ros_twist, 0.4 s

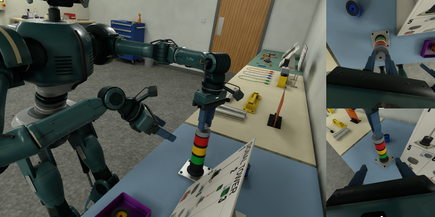R 516 -20 197, 55 61 -57, 74 -68 -1, 81. L 612 78 206, 0 0 -100, -38 -92 0, 27. Base. Camera 753 -576 549, -38 83 -42, 89 46 10

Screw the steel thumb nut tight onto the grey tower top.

right_twist: {linear: {x: 0.000, y: 0.000, z: 0.000}, angular: {x: 0.00, y: 0.00, z: 0.00}}
right_gripper: {position: 0.081}
left_twist: {linear: {x: 0.000, y: -0.001, z: -0.003}, angular: {x: 0.00, y: 0.00, z: -0.01}}
left_gripper: {position: 0.042}
cmd_vel: {linear: {x: 0.000, y: 0.000}, angular: {z: 0.000}}
